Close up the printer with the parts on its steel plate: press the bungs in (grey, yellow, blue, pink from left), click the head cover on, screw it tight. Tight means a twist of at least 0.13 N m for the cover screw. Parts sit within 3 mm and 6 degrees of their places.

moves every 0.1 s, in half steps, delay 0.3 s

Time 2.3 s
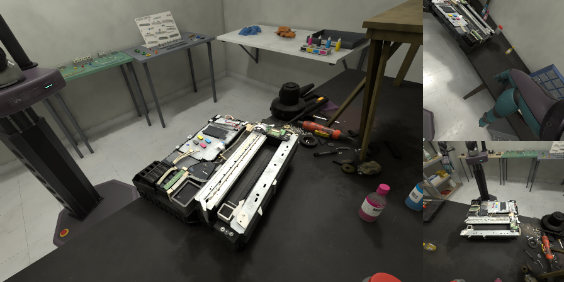C539 R334574355500600500591500459096t515488623i521606624m504606625r487607622l472604602e304451415

hold
B502502499
B507508496
R500500502 B514516492
R504500503 B522525488
B529533484
B536539480
B540544477
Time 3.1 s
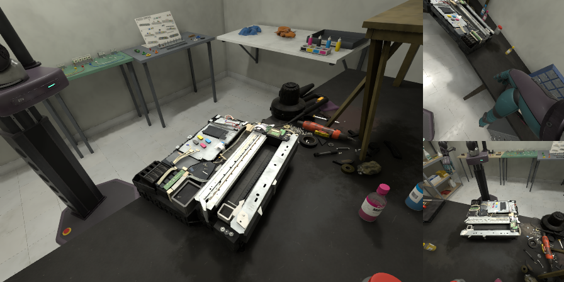C539 R337574357500600500590500457096t515488623i521606624m504606625r487607622l472604602e308451417

B544547476
B546550474
B548552474
B548552473
B547551474
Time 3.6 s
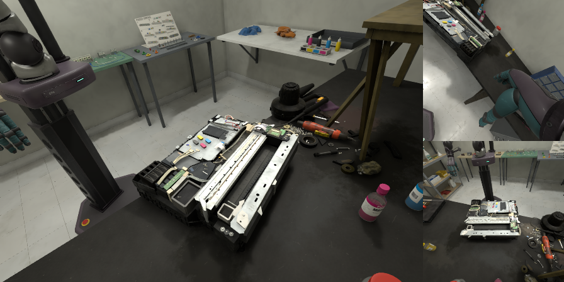C539 R358574364500600500587500450096t515488623i521606624m504606625r487607622l472604602e331451426

B544548475
B541545477
B536540480
B531534483
B524526487
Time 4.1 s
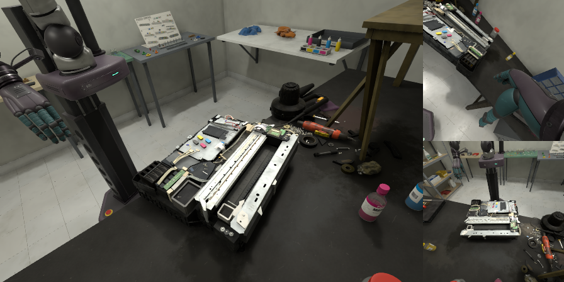C539 R386574371500600500581500442096t515488623i521606624m504606625r487607622l472604602e368451436

B517518490
B509510494
hold
hold
hold
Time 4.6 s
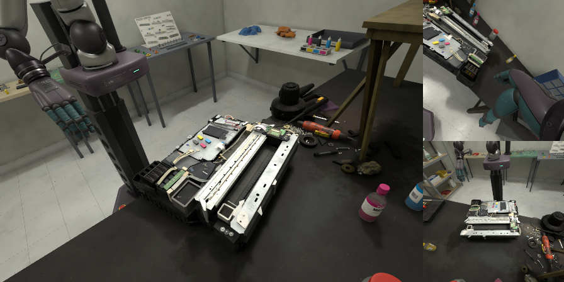C539 R398574373500600500579500438096t515488623i521606624m504606625r487607622l472604602e383451439

hold
hold
hold
hold
hold
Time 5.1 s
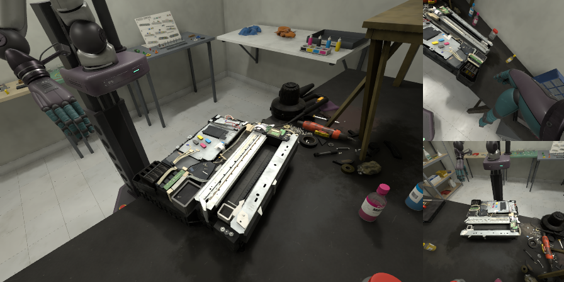C539 R398574373500600500579500438096t515488623i521606624m504606625r487607622l472604602e383451438

R500502502
R500516502e500516500
R500534502e500534500
R498552500e501552496
R498564500e499560492
R500566500e499562492
R500562500e498560498
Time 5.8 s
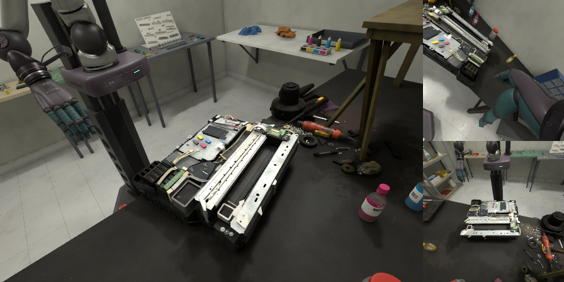C539 R398577373500600500579500438096t515488623i521606624m504606625r487607622l472604602e383455438

R500546502e500554510
hold
hold
hold
hold
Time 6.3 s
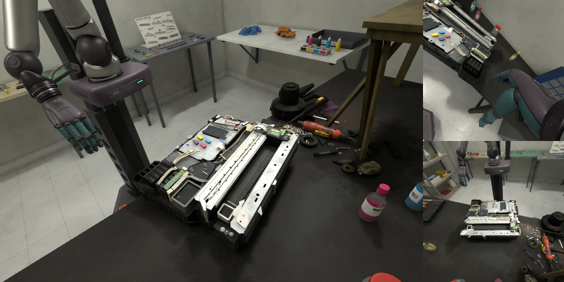C539 R398588373500600500579500438096t515488623i521606624m504606625r487607622l472604602e383464437

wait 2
Ri498500500m500487500r500495501
Ri496500500m500461491r500472499l501485506
Ri495500500m501443468r501440477l505454502
Rm502453453r502441452l507436478
Ri498500500m502476459r505465447l506452454
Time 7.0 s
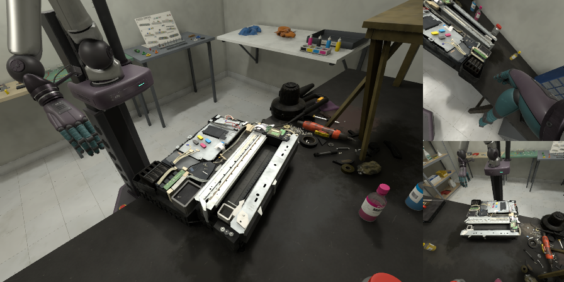C539 R398589373500600500579500438096t515488623i521606624m504604625r487606622l472604602e383467439

Rm501494478r502491467
Rl501499477
Rr500500497l501500495
R513504506500502500500t500509501i499491501l500501496
R548518519498508498500t500512501i499489501
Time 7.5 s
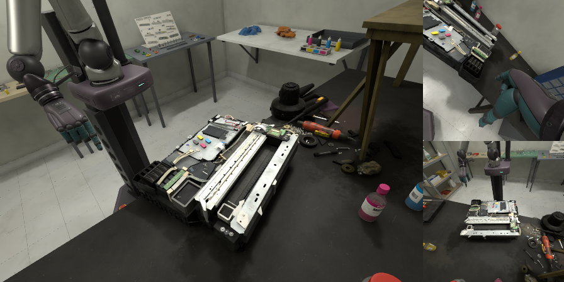C539 R398589373500600500579500438072t515488623i516605624m506544576r490540570l479538567e383467439

R582530533496514497500t500513501i500487501r500500499l500501498
R605538542496520497500t500512500i500487500
R610540547498522498500t500513500i500487500
R608542549498522498500t500513500i500488500e548506489
R604542548498520498500t500512500i500488500e573510487
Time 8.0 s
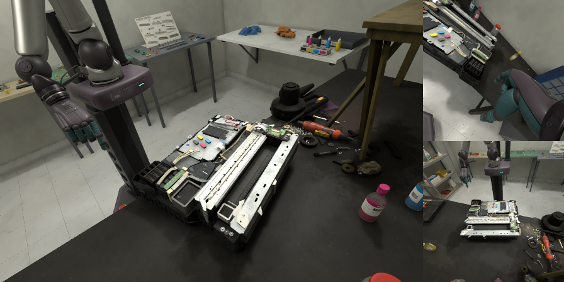C539 R405592375501600499576498435053t515500624i515592625m506544575r490540566l479539560e384467439

R598540545498520498500t500511500i500488500e590512491
R587534539498518498500t500509500i500495500
R574528533496516497500t500507500i500495500
R566524530496514497500t501504499i501492499m500500499
R561524527498514498500t500499500i500499500m501500500e590518520
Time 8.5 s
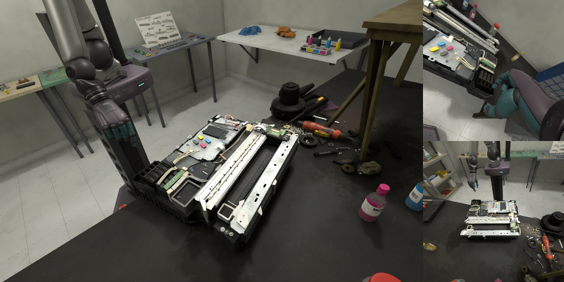C539 R426599384502600498567497426025t515519624i515573625m506544574r490540566l479539560e397468437

R559524525498512498500t501509498i501491498m500500499r500500499l500500499e609526539
R557522523498512500500t499499500i499502500m500500501r500501500l501500500e626534563
R557520523496512499500t500506499i500494499m500500499r500500499l500500499e633542585
R557518523496510499500t499496501i499505501m500500501r500500501l500500501e629548598
R557518525496510497500e619556607
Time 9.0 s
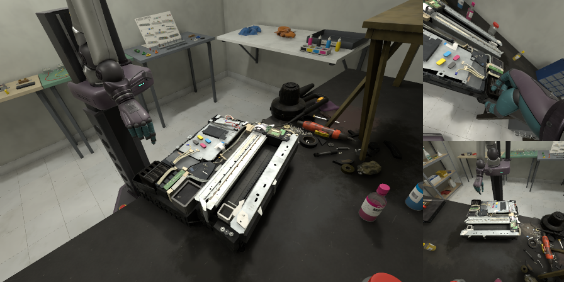C539 R439605390503600496559495420014t516526624i516566624m507543574r490540566l479539559e415472441

R567524528496512497500e624576630
R584532533496516497500e624600658
R596542537496516497500e617618667
R594556534496514497500e601630649
R577558526e576618613
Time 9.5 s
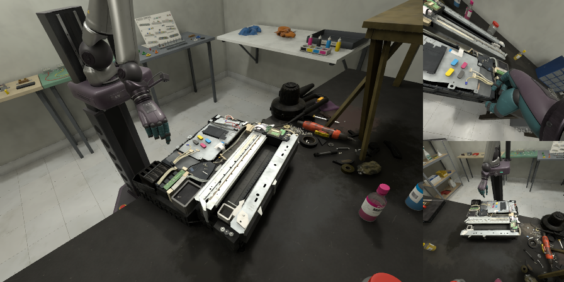C539 R450609394504600495553494415018t515524624i515570625m506543575r490540567l478539560e439484462

R548546515e548584568
R523526508498502500500e523546534
hold
hold
hold
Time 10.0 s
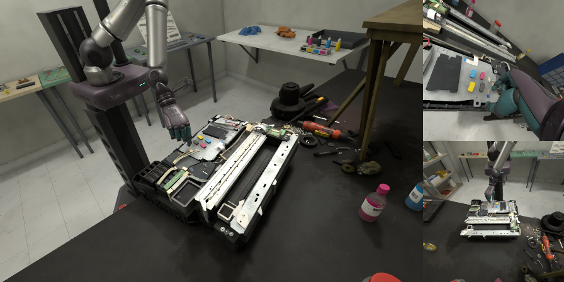C539 R466619399504600493547492412018t515523624i515570625m506543575r490540567l478539560e453503483

hold
hold
hold
hold
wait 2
R496498497
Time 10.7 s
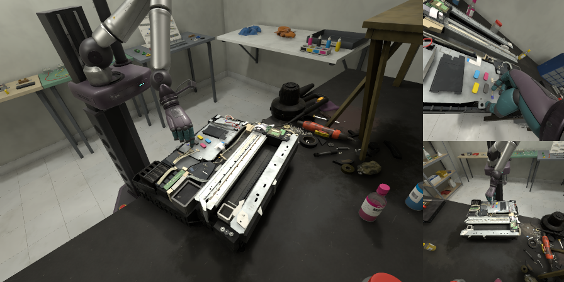C539 R466620400504600492547491412018t515523624i515570625m506543575r490540567l478539560e453504483

R494496497
hold
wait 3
R498484500t500504500i500498500m500500499r500500499l500500499e491492507
R504472501t501509498i501492498m500500498r500500498l500500498e484482514
R522468503500500498500t500504499i500497499m500500499r500500499l500500499e481482519
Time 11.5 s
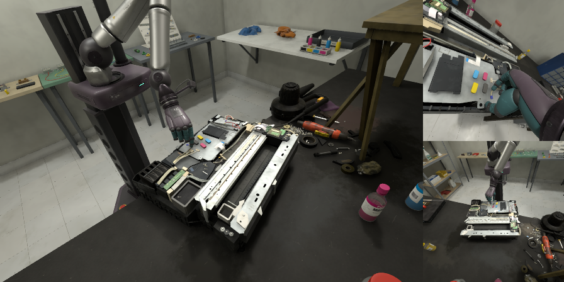C539 R466619399504600492547491412018t515523624i515570625m506543575r490540567l478539560e453503483

R538474504t500498500i500501500m500500501l501500500e487490520
R538486504r500500501
hold
R510496500
hold
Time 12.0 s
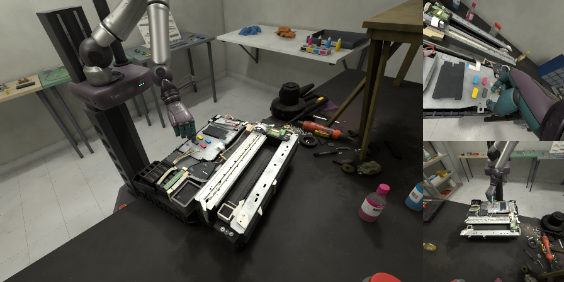C539 R470615400504600493547491412013t515527624i515567625m507543574r490540565l479539559e451501485

hold
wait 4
R498518500
R498532502e525550520
R498534502
hold
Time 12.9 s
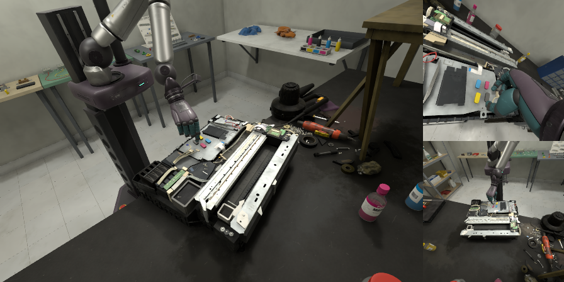C539 R472615400504600492547491412016t515525624i515569625m507543575r490540566l479539559e451501486

hold
hold
hold
Rt500504501i500497501
hold
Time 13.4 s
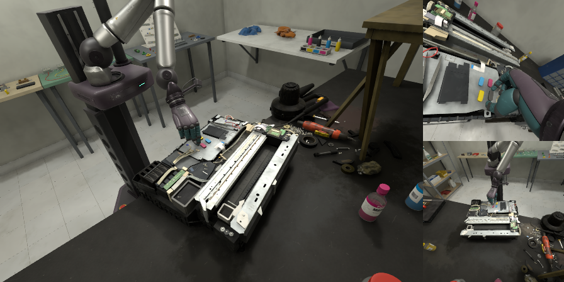C539 R472619400504600492547491412016t515525624i515569625m507543575r490540566l479539559e454507488

Rt500504500i500496500
Rt500507500i500494500
R498504498t500506499i500495499m500500499r500500499
Ri500495499m500500497r500500497l500500498
hold
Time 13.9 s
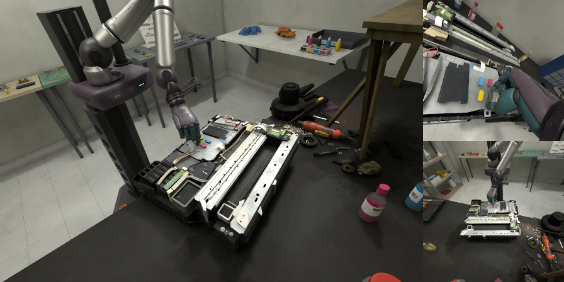C539 R472619400504600493547492412013t515527625i515566626m507543575r490540566l479539559e454507488

Rm500500497r500500497l500500497
Rm500500497
hold
Rm500500498r500501498l500501499
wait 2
R498484498e492494511
R494466497e482480511
R480452487498496500500e482478509
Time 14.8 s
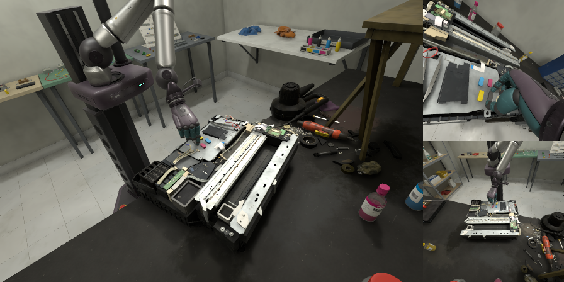C539 R472619400504600493547492412013t515527625i515565626m507544569r491541561l479540555e454507488

R457450475498490500500e489480494
R428462455500480500500e513502468
R404478437500472500500e536522433
R388490427500466500500e550538396
R382498424500466500500e549538362
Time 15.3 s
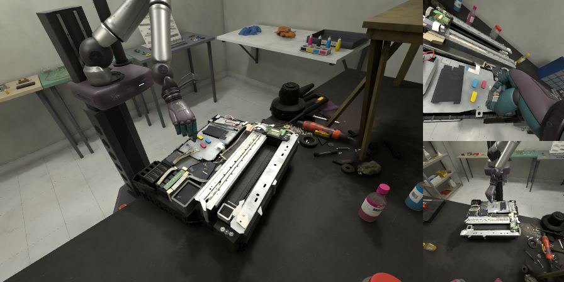C539 R469613398504600492549491413012t515527625i515565626m507544569r491541561l479540555e452504489

R384502422500468500500e536530340
R392508423500474498500
R413518432500482498500
R437526446
R462524468
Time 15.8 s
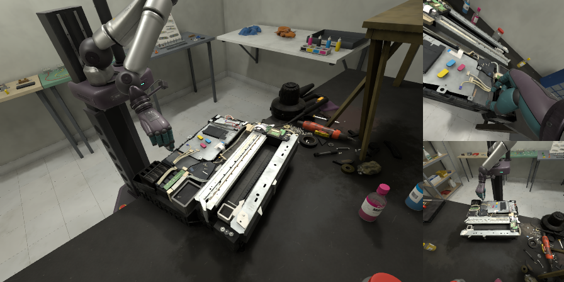C539 R449611384505600493566491425012t515527625i515565626m507544569r491541561l479540555e459509470

hold
hold
hold
hold
R498500500
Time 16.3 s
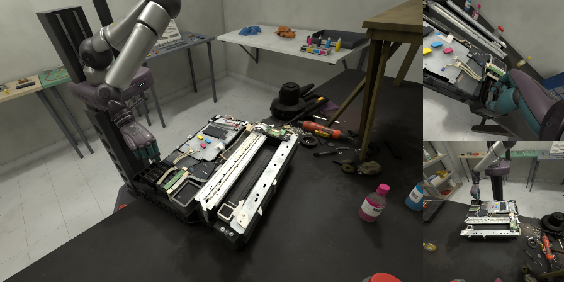C539 R439615376506600494570491429012t515527625i515565626m507544569r491541561l479540555e462515449

hold
hold
R500502498
R501506496
hold
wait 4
